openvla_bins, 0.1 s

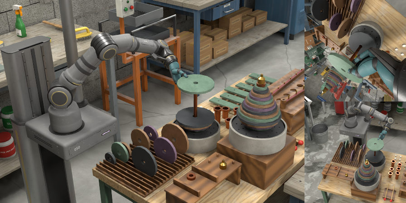R 141 -91 1910, 55 20 -81, 14 93 33, 6, tips 13 28 104, 18 45 105, 3 46 105. Base. Camera 1089, -4 -88 -47

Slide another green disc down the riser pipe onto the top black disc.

128 130 129 128 128 128 0 128 128 128 128 128 128 128 128 128 128 128 128
